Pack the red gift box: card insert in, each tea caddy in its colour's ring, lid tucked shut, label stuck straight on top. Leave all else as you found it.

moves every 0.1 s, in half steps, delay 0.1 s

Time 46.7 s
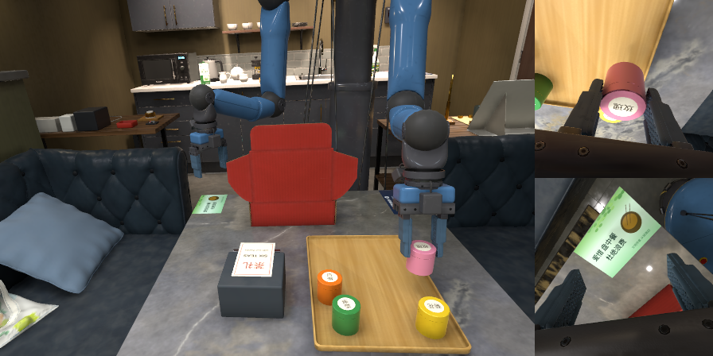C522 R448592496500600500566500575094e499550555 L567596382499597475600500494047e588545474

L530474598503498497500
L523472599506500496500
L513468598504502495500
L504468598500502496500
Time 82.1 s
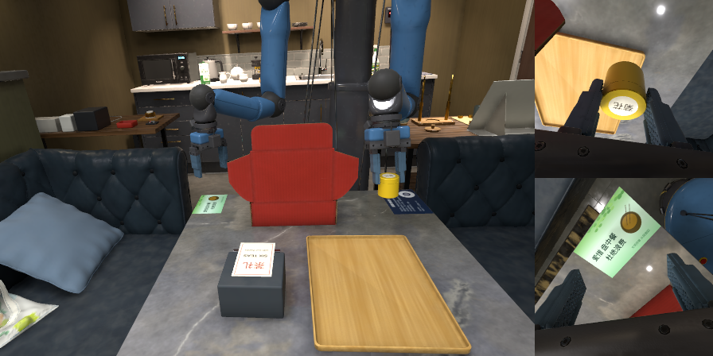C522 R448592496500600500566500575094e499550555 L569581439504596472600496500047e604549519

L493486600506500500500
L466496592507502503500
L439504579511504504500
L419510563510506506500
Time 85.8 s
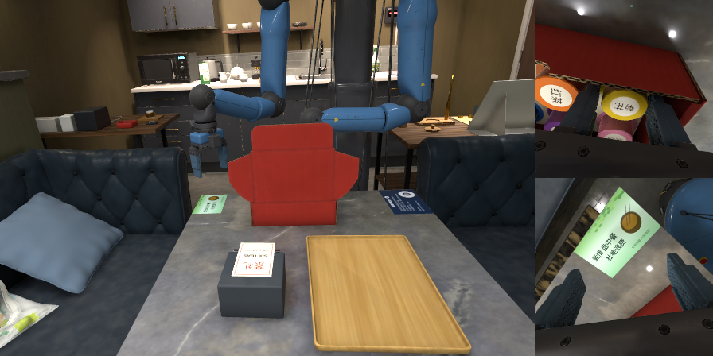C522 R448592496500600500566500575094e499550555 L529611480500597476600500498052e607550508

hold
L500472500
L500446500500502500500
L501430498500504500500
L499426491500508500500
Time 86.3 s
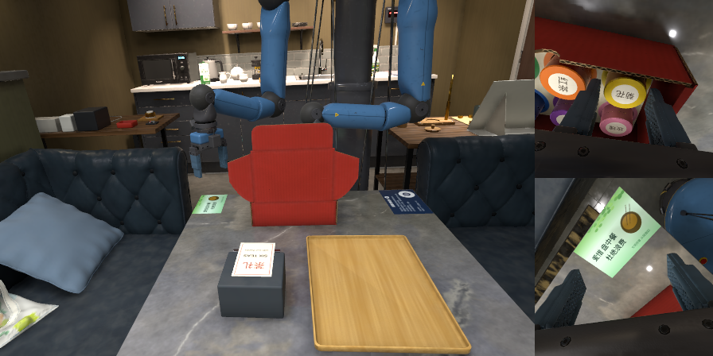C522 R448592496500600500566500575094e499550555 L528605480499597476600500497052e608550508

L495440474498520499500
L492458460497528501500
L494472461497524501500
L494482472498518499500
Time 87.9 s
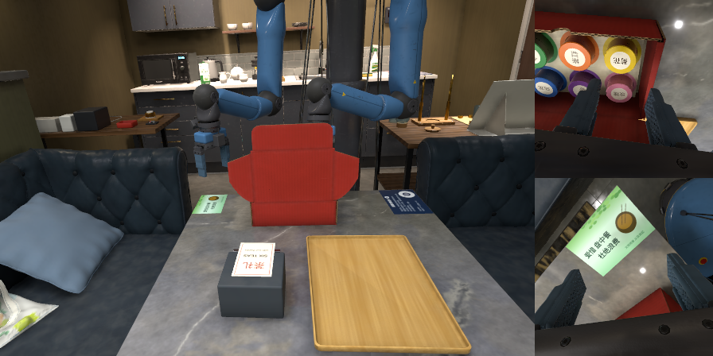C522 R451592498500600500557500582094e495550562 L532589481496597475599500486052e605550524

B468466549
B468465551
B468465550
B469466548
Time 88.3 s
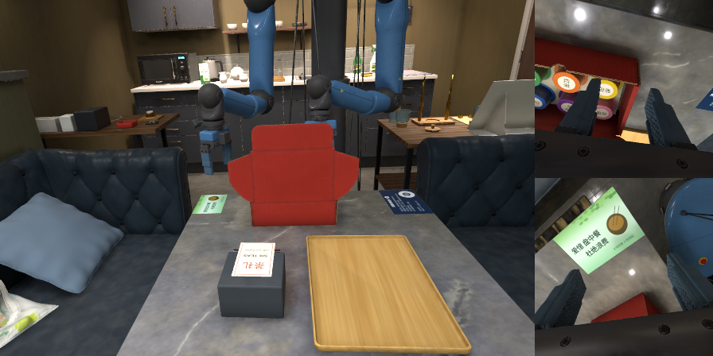C522 R454592502500600500544500590094e488550572 L536589498500597475600500502052e602550551

B470469545
L500500500 B473472541
B477476535
B482481528
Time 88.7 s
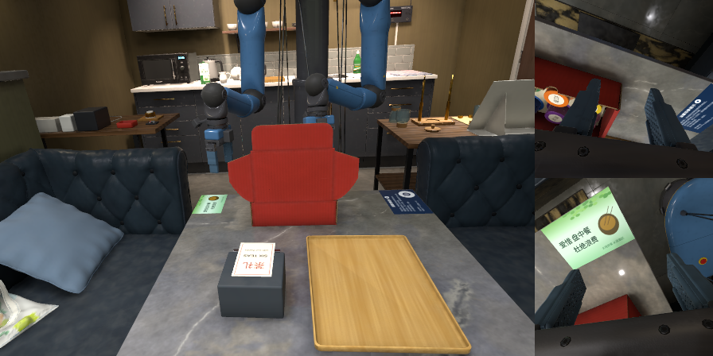C522 R455592506501600500533500594094e480550580 L537589512503597475599500514052e596550576

B486486520
B492492512
hold
hold
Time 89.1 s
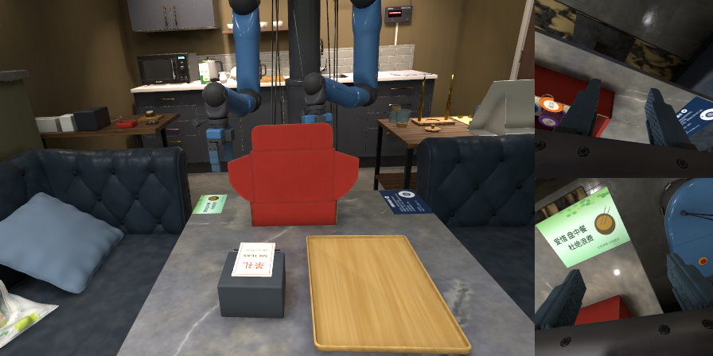C522 R456592508501600500526500596094e476550584 L537589520505597475598500520052e592550587

hold
hold
hold
hold
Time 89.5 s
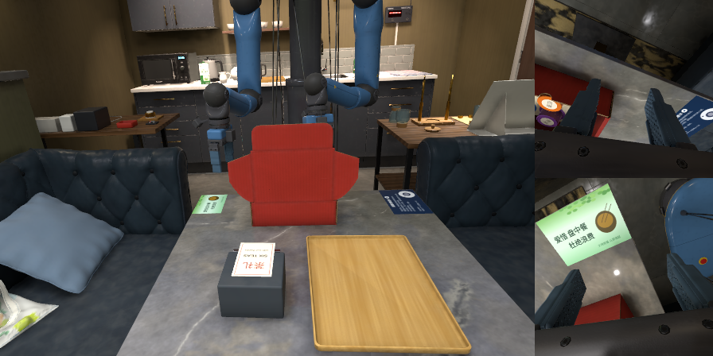C522 R457592507500600500527500596094e476550583 L538589519505597475598500520052e592550587

R499492476500496496460 L497496490500510500472
R500486446499492491460 L497494475500520500500
R500482425499490487460 L496492462500526500500
R499478409500488485460 L496488455499532502500
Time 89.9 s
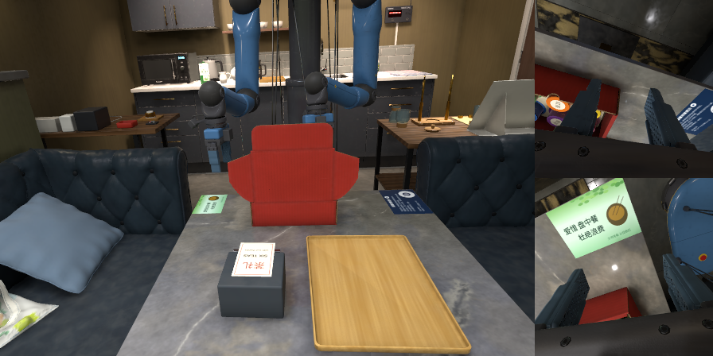C522 R456590500505600499523499597078e474550577 L537588516502597475599500510044e591550586

R497474404499488487460 L496486455499534502500
R499470405499490487467 L497488458498536499500
R501468406497490486500 L500488457498536499500
R501466406497488486500 L504486457499536502500
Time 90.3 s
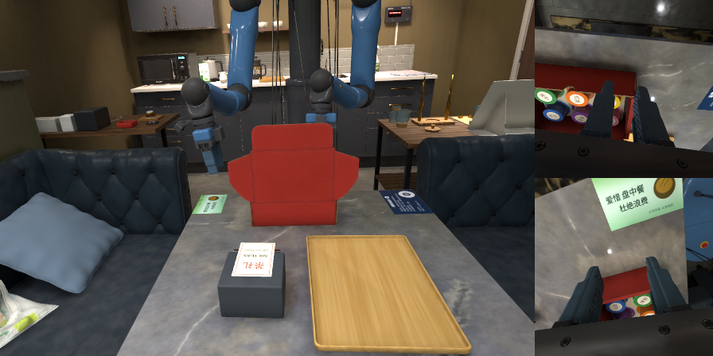C522 R456585481515599500515498599050e468543557 L536586507496597475599501487024e587551582

R503464411497488486500 L508486454499536502500
R504464418496490488500 L510488452498534499500
R505468433495492490500 L514488454498534499500
R504476452495494491500 L518488455498536499500
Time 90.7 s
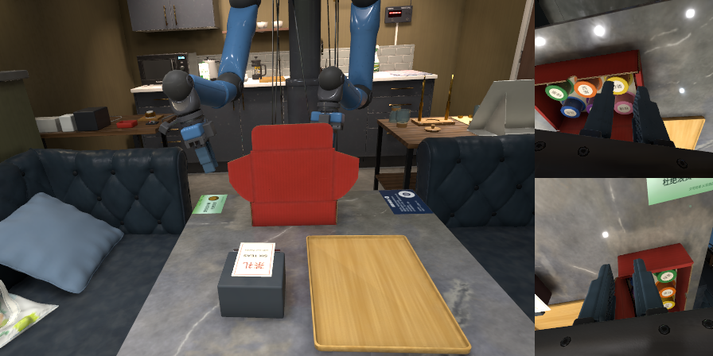C522 R456577459526596500505499600024e463532538 L538583495487596477590501457024e583551577

R501488477498496495500 L521488457498536499500
L524488456499536502500
L526490455499534502500
L530490456500534500500
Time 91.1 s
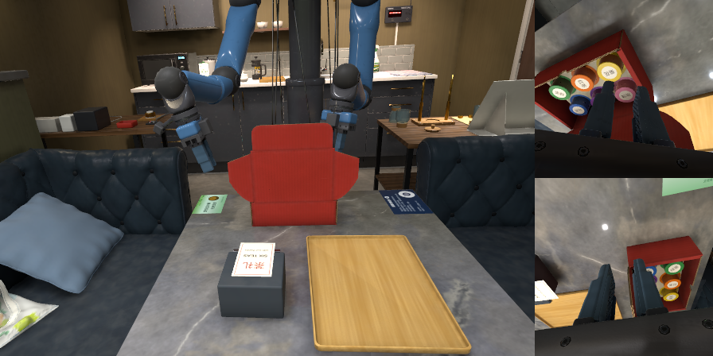C522 R456574455530596499503500600024e461526531 L543580485480596481575502434024e581550569

L534492457498536499500
L537492456498536499500
L538492457500536500500
L540492458500536500500
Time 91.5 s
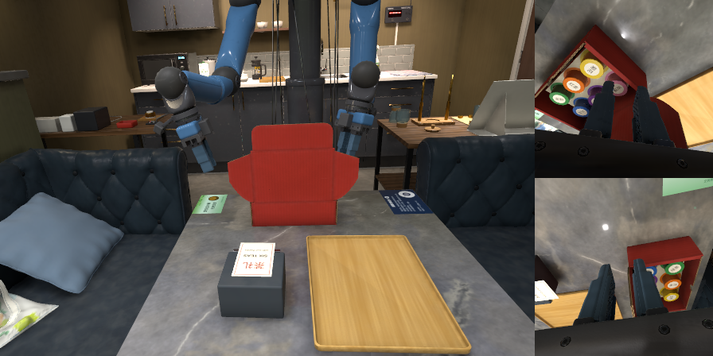C522 R456574455529596499503500600024e461526532 L551579475476596486554501416024e580548559

L540492458498534499500
L539490455498534499500
L535490454499536502500
L531490454499536502500
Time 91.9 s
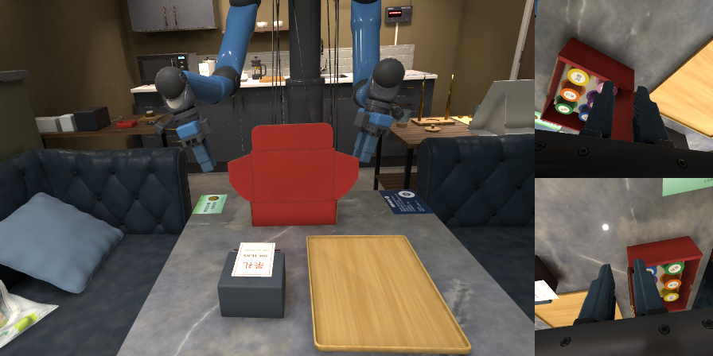C522 R456574455529596499503500600024e461526532 L559577465472596493529501404024e582544547

L526490455498534499500
L522490455498532499500
L515490463497526501500
L507492472497518501500
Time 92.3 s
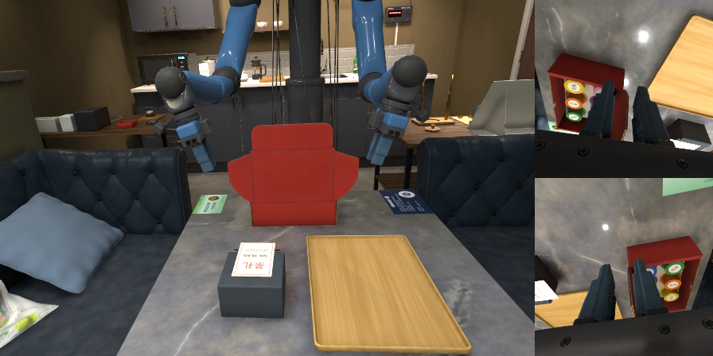C522 R456574455529596499503500600024e461527532 L564575456471596499506501400024e584538534

L501496486
L501498496500502500500
hold
hold
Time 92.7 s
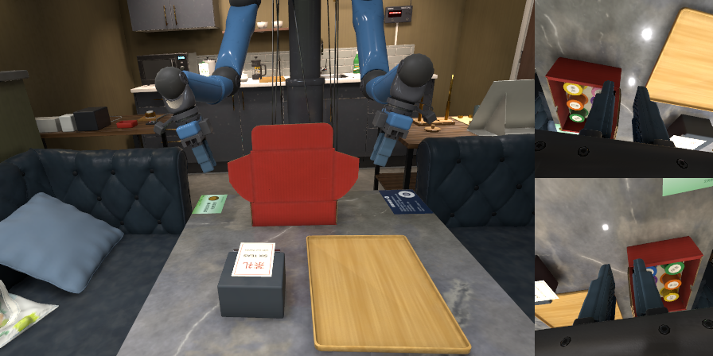C522 R456575455529596499503500600024e461527532 L565574452470595501497500400024e584535530

R500498500
hold
L500500500
R501498498
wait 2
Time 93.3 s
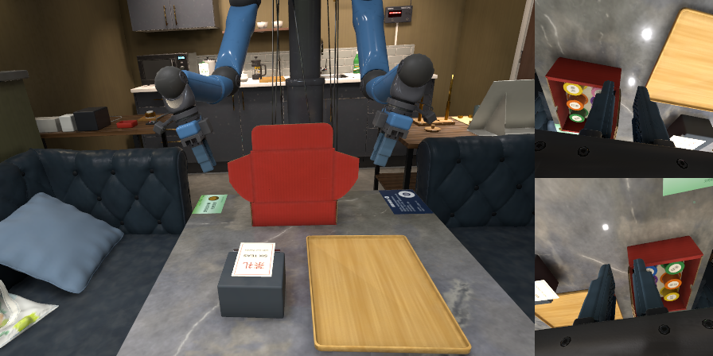C522 R457574454529596499503500600024e461526531 L565574452470595501498500400024e584535530

hold
R520502504 L481502499499500497500
R541506505 L460506497499502497500
R552506503 L448504501
R558504501 L445502502
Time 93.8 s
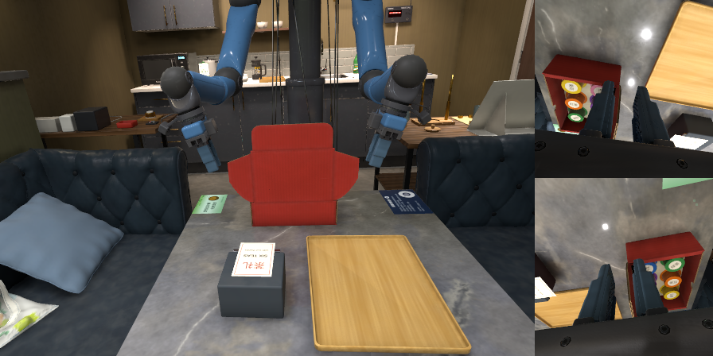C522 R461575455529596499503500600024e463528532 L561575452471596501497500400024e582535529

R558502501 L445500502
R554498500 L446500500
R548498499 L454500501
R537500499 L465498501
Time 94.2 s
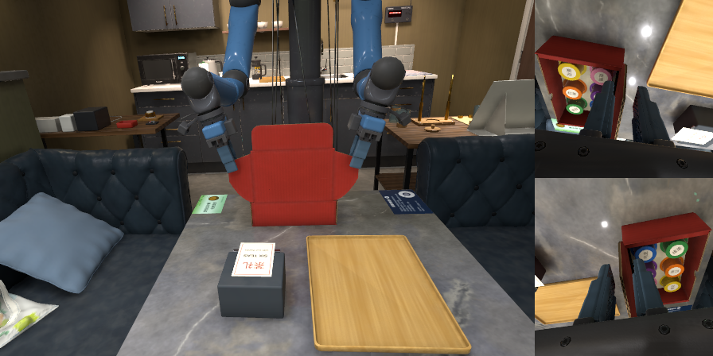C522 R473575455529596499503500600024e469530534 L549575452471596501497500400024e577534529

R519500501 L480498501
R506500500
hold
R500498500
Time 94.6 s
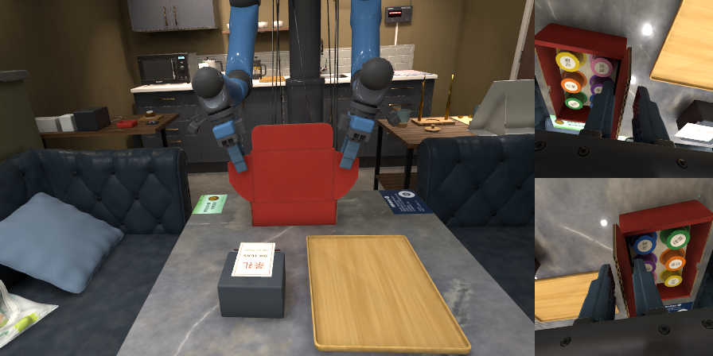C522 R479576455529596499503500600024e471530534 L544575452471596501497500400024e575534529

hold
hold
R500500500500502500483 L500500500500500500483
hold
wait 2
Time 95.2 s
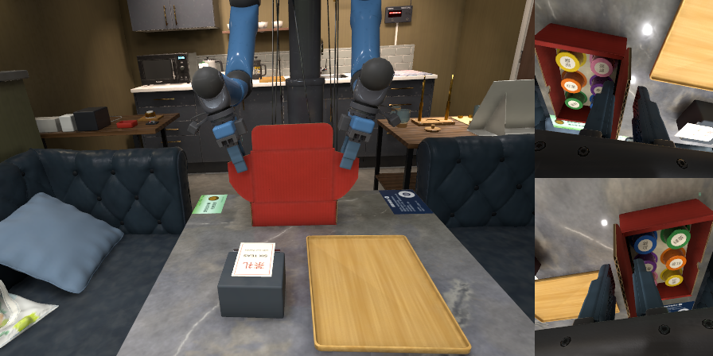C522 R479576454529596499504500600024e471530534 L544575452471596501497500400024e576534529

hold
hold
L500498500500500500497
R499498502500500500497
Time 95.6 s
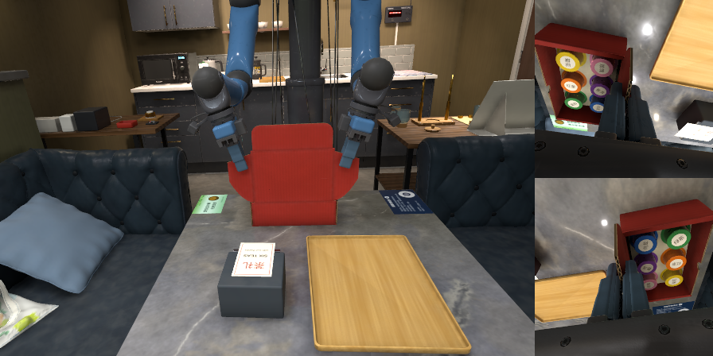C522 R479576454529596499504500600007e471530534 L544575452471596501497500400007e576534529

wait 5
L502496501
hold
hold
hold
R501500503499508502500 L501498503500490500500
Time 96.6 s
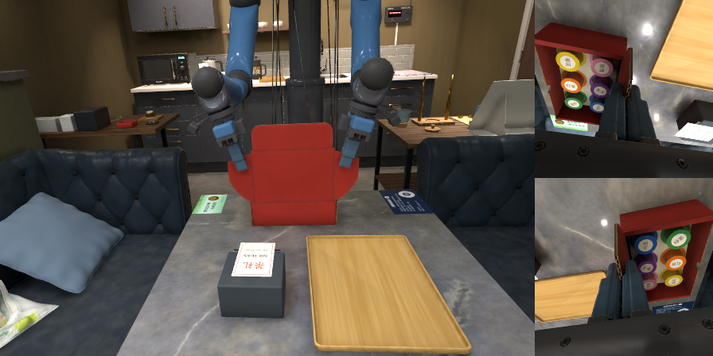C522 R479575455529596499504500600006e471530534 L544575452471596501497500400007e575534529

R500500504499520502500 L500498504500480500500
R501500509500528500500 L499498508498472499500
R500498511498534499500 L498496510498466499500
R503498510497536501500 L498498510499464502500
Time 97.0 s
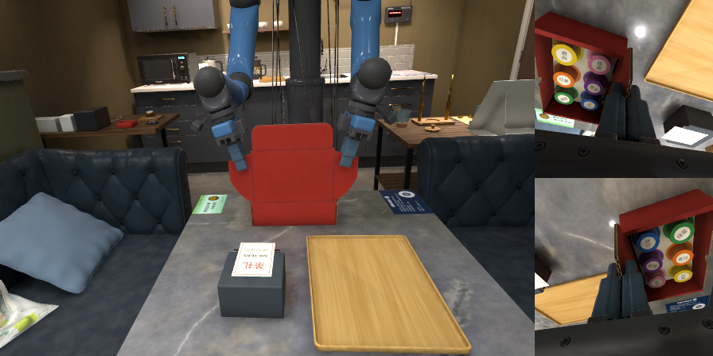C522 R479576455529596495517500599006e471532537 L544575453472596496510499401007e576536532

R503500510497536501500 L498500510499464502500
R505502510498536499500 L498498510498464499500
R505500510498536499500 L498498510497462501500
R505500510498536499500 L496500511497462501500
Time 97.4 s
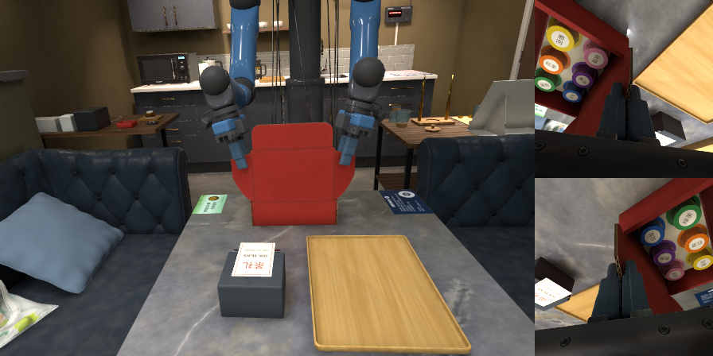C522 R479575458526595484546502589006e473537544 L544575455474596486540498409007e576539538

R505500510498538499500 L496500511497464501500
R506500511496536499500 L496500511497464501500
R506500511496536499500 L496498511495464502500
R506500511494536498500 L494500510495464502500
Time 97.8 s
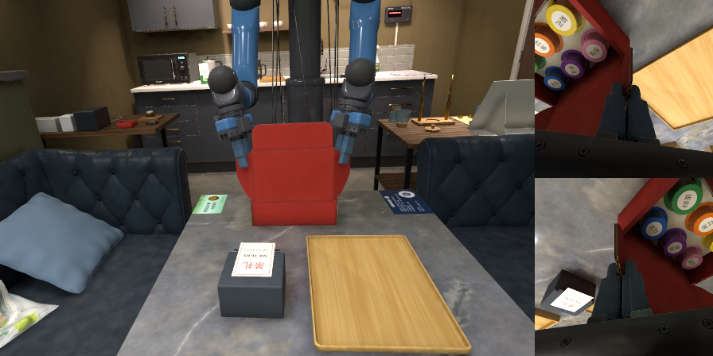C522 R480576460521595475569504572006e474541550 L543575457478595477565496424007e576542544

R506502511494536498500 L494500510495464502500
R507502509494536498500 L494500510495464502500
R507502509494536498500 L494500510494464504500
R506502511493536495500 L492500510494464504500
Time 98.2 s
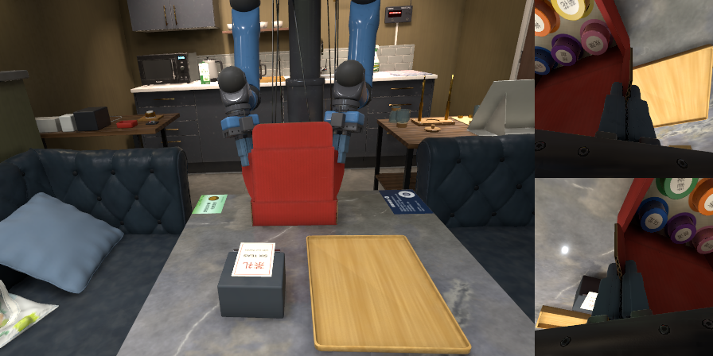C522 R482576462514593466587506549006e476544557 L542576460484593467583494445007e575545551

R508502512493534495500 L492500510494464504500
R509502510491534494500 L494502510493466506500
R509504510491534494500 L493502512493466506500
R509504510491534494500 L494502510493464506500
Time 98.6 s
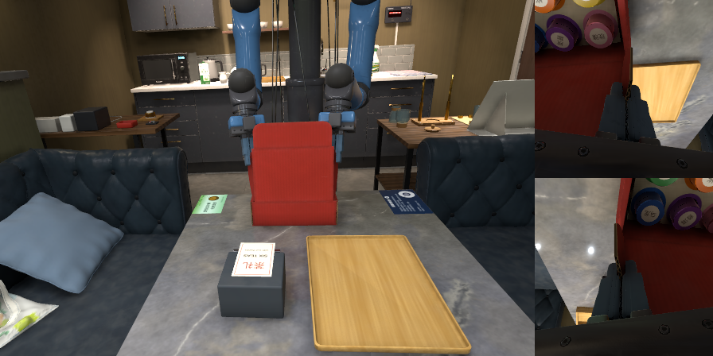C522 R483576464506590458597504524006e478547564 L540576462491590458595496470007e575547556

R507504509491536494500 L492502510493466508500
R507504509490534492500 L492502510491466507500
R507506509488532491500 L492502510489468506500
R505510515481522495500 L494508515483478506500
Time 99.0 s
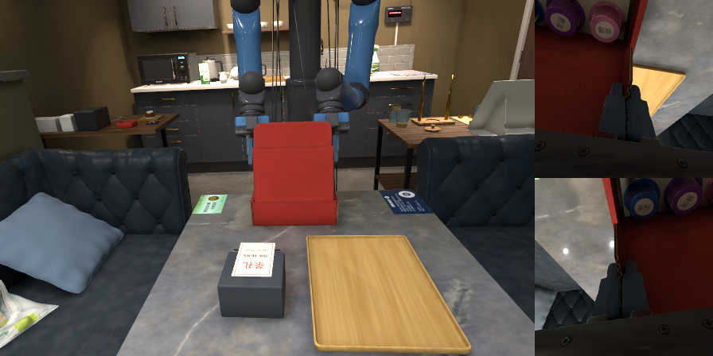C522 R485577466499587451600501500006e480548571 L539577464498587451600499494007e575548561

R504514523473510498500 L498512523473490504500
R502520529468502500500 L499516530467498502500
R500522528465500501500 L501520530465502501500
R500526528465498501500 L501522526465502501500
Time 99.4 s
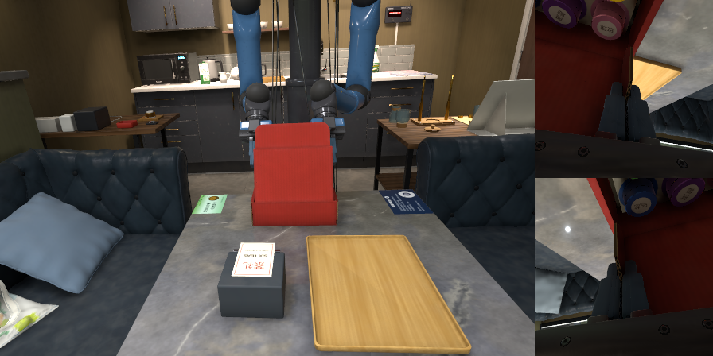C522 R486580470495576435599498490006e479551586 L538580468501576435600502504007e580550572

R499528525465498501500 L500524522466502499500
R498530523465498501500 L501524520466502499500
R498530521467498502500 L501526520468502500500
R500528517471500502500 L502524516472502500500
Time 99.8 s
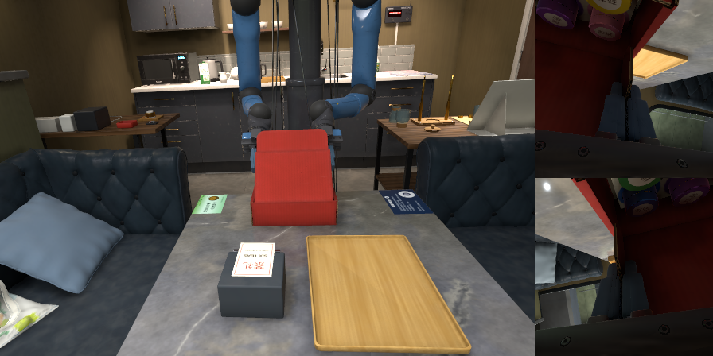C522 R485585476495551414600496492006e476550603 L538585474499551414600503501007e588551585

R499524513478500502500 L502520512477500499500
R498522510480500503500 L501518509478500500500
R494520509482500502500 L500516506482500502500
R497516507487500501500 L500512504487500499500
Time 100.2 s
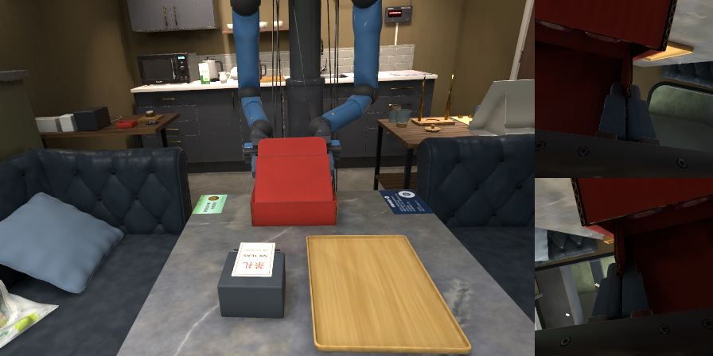C522 R485590478495533406600497493006e475549609 L539590476499534406600503500007e592550588

R500514506491500501500 L500510504491500501500
R498516506491500501500 L502510505491500501500
R498516506491502501500 L502510505489500500500
R500516506491500501500 L501510503489500500500
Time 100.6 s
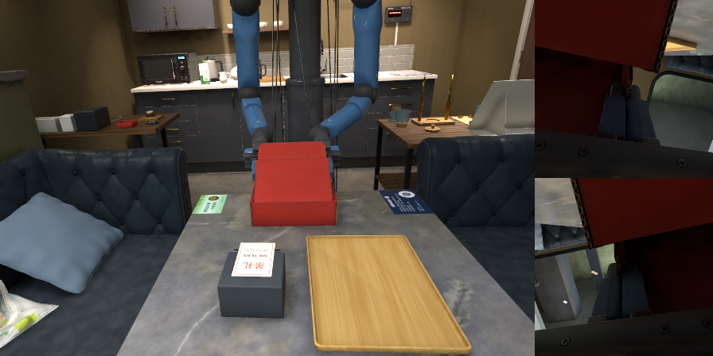C522 R485592479495524403600497494006e475549609 L539592477498525403600503499007e592550588

R498520506489500500500 L501512503489500500500
R499520504487500499500 L500514504487500501500
R501516503492498499500 L499508504491500501500
L499502502
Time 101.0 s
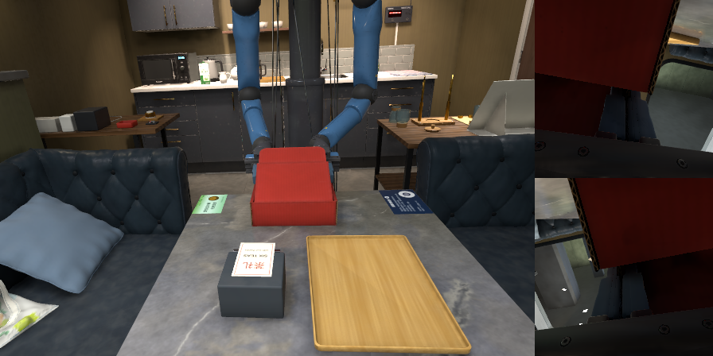C522 R486595480495514401600497495006e475549608 L539595478498514401600503499007e591550586

R500506500502500501500
hold
hold
R500506500502500501509 L498498499502500501509
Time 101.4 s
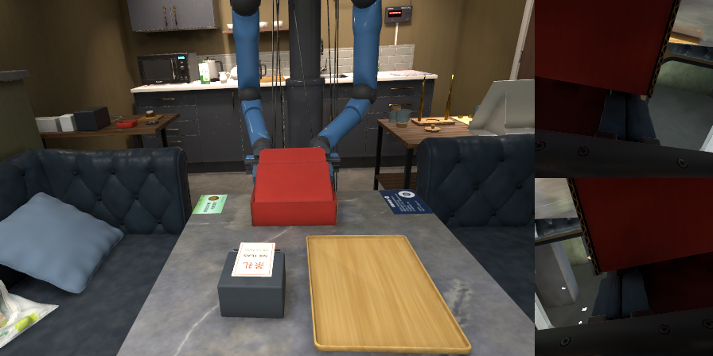C522 R486595480496514401600497495006e475549607 L539595478498514401600503499007e590550586

hold
hold
hold
hold
R498498499 L502502501
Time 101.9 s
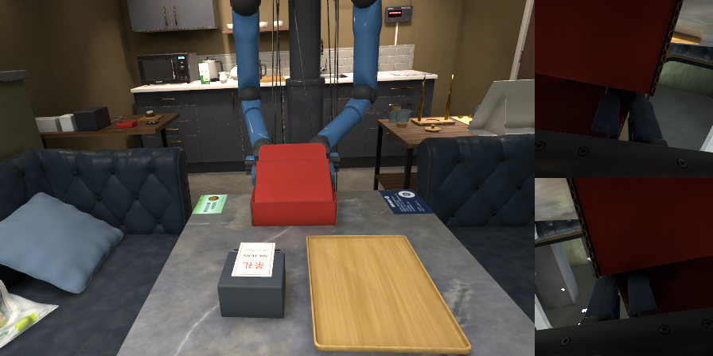C522 R486596480496514401600497495015e475549607 L539595478498514401600503499016e591550586

hold
hold
hold
hold
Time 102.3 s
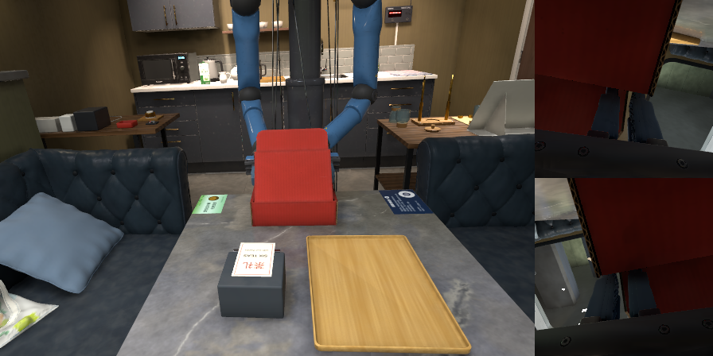C522 R486596480496514401600497495015e475549607 L539595478498515401600503499016e591550586

hold
L500502500
hold
hold
hold
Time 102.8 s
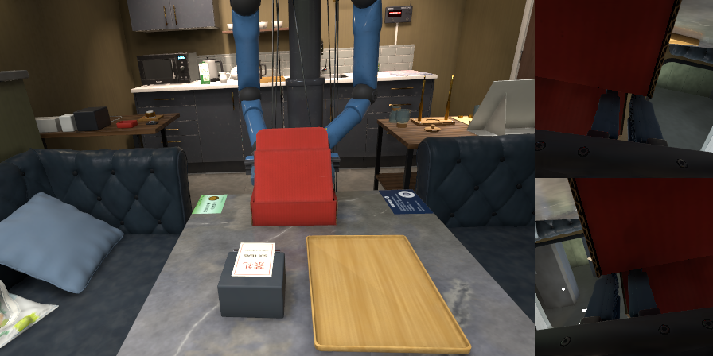C522 R486596480496514401600497495015e475549607 L539595478498515401600503499016e590550586

R502494522500502500500 L504492523500502500500
R503486546 L509484549500504500500
R496474565500502500500 L517472565501504498500
R491468572 L528462565501500496500
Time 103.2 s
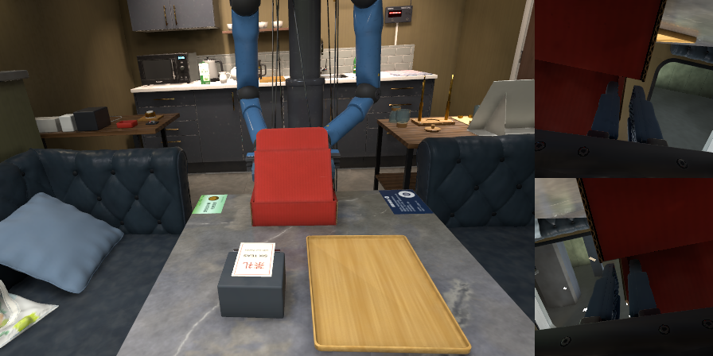C522 R486594485495515401600497494015e473548612 L540594483497515401600503497016e595550589

R510482562503496510500 L533470543510498487500
R536500546507488520500 L532486517518496477500
R548510536510484523500 L526500499522498472500
R551512533511482526500 L524512492524500473500
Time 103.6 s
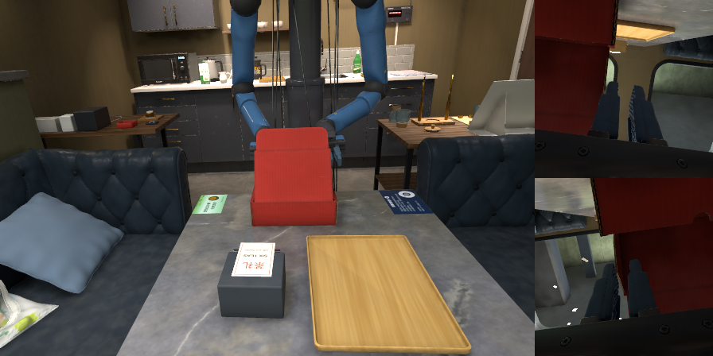C522 R490591500498518402600507500015e467544623 L547588493500525403600490498016e605547597

R553508534512482529500 L522520487524502473500
R553504536512482529500 L523526481522506470500
R549498534511482528500 L527532470522506470500
R545492533511484526500 L531536459524506473500
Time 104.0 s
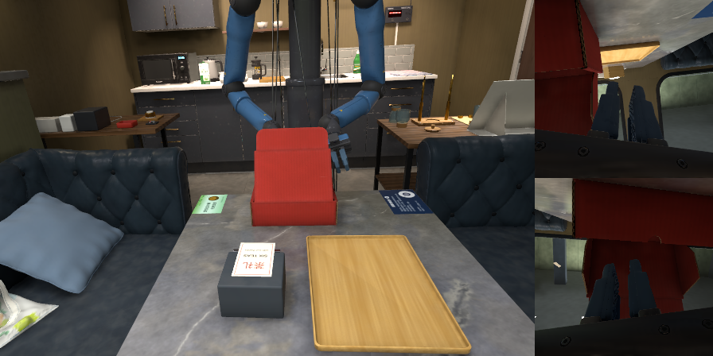C522 R502592507507528404595527514015e456542623 L552593489505541409595470492016e603547599

R542488529513484527500 L534532451522506472500
R541482527513484527500 L536526447520506471500
R536476523515484527500 L536518447520506471500
R533472520515486527500 L534508447522508472500
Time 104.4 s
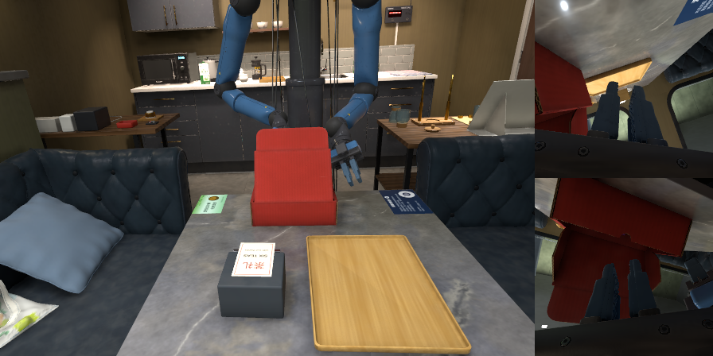C522 R511589514511539409585543529015e448541618 L560600478511553416586452481016e594549595

R532466512516486526500 L529504447523512475500
R532462506516486526500 L521502446522514476500
R530458499516486526500 L509502443524516477500
R525456491516486526500 L500502440524520482500
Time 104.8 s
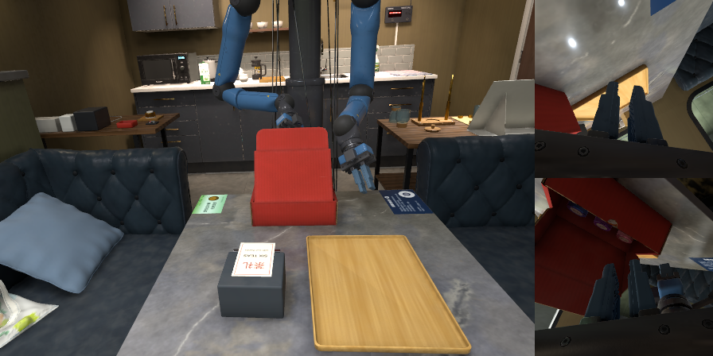C522 R517582517511551415573554542015e447542614 L565601467515563424575442467016e587551585

R523456481516486526500 L493502437525524486500
R522456472516484526500 L484500436525526491500
R517456464517484528500 L479496434524528494500
R509456454517484528500 L473494433520530497500
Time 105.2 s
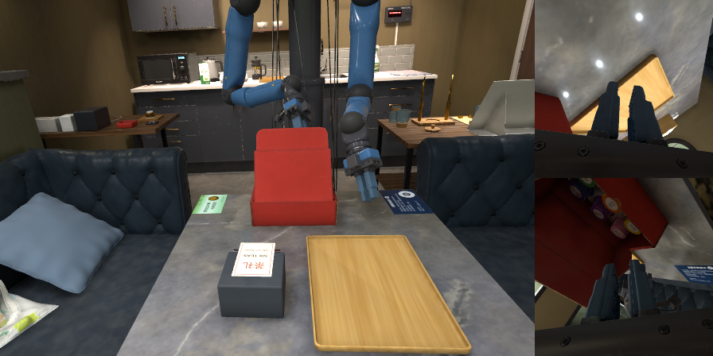C522 R523571512509565424554561558015e457546609 L563601451509576436559444441016e581550567

R502456447517482528500 L468488434520532499500
R492458443515480527500 L462484438518534503500
R480460441516480526500 L455480446516534504500
R472462440518482526500 L450476452513534505500
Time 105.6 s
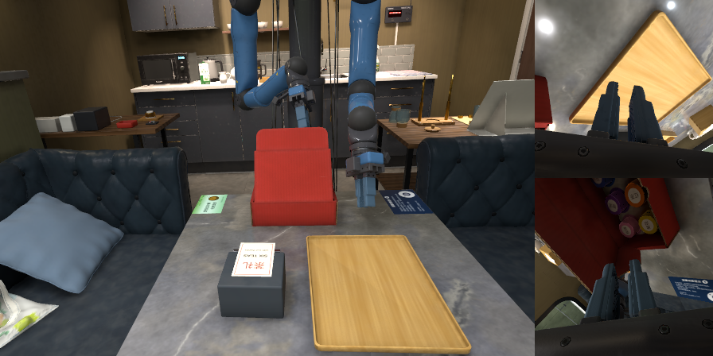C522 R523562500505575434532561573015e473550597 L555599437494585448541454421016e577544548

R465462441516482526500 L444472463514534508500
R464464445515480523500 L440470472514534508500
R469472458512484518500 L432470482514532508500
R479478472508490514500 L425472494513532510500
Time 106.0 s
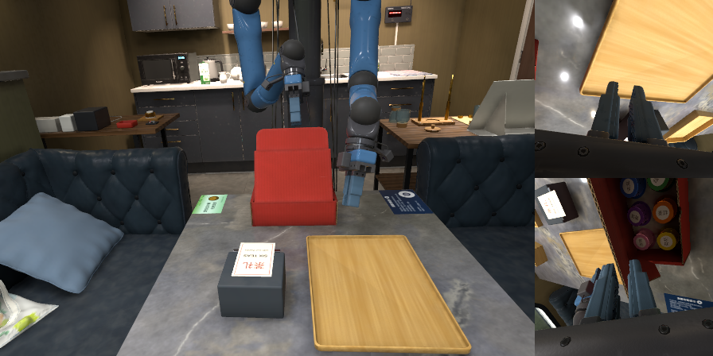C522 R515554487499583445510555583015e484550580 L542593429477589461521465409016e574535532

R488488487503494508500 L419474509513532510500
R497496497501498503500 L419476520514530508500
L432482520511524504500
L450488519509518504500
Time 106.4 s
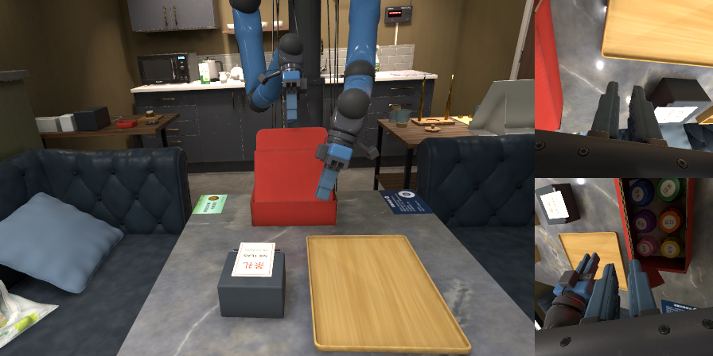C522 R513552484497585447504553585015e486549574 L525587431465591477500476403016e569527522

L474494511506510502500
R500500500
hold
hold
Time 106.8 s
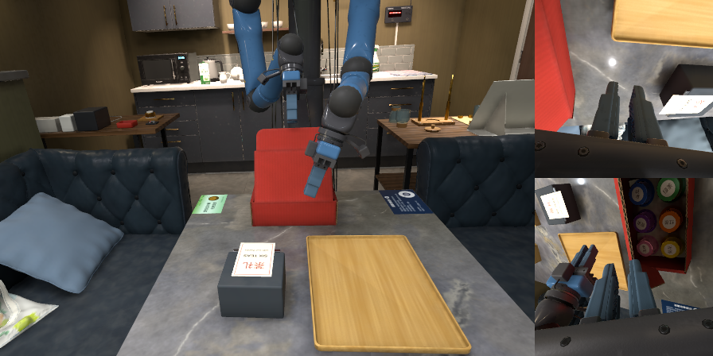C522 R513552484497585447504553585015e486549574 L520586433462591483494479402016e566524519

R499512508491500501508 L501520503499500502540
R497526514485500500500 L499542502499500502540
R497534501489500500500 L500552504500498500540
R498538482 L499554502500498500540
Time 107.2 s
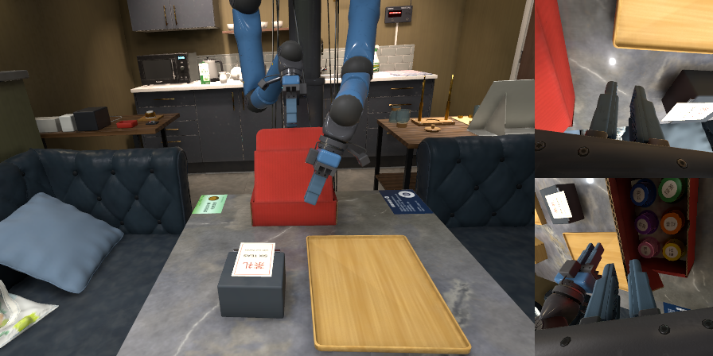C522 R513556486497581441504559581016e484550580 L520593433462591482495479402025e566523519

R499540474 L499556502500500500540
R499534474 L500550500500500500540
R500518485 L501532509500500500538
L500512515
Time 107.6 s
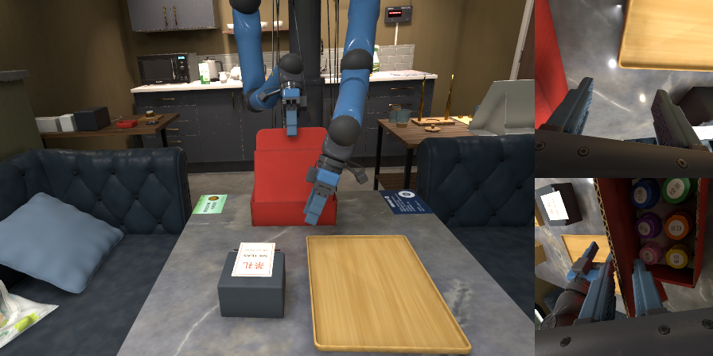C522 R512563481497581441504559581023e483550581 L520603434462591483495479402068e564518514

L500504515
hold
hold
hold
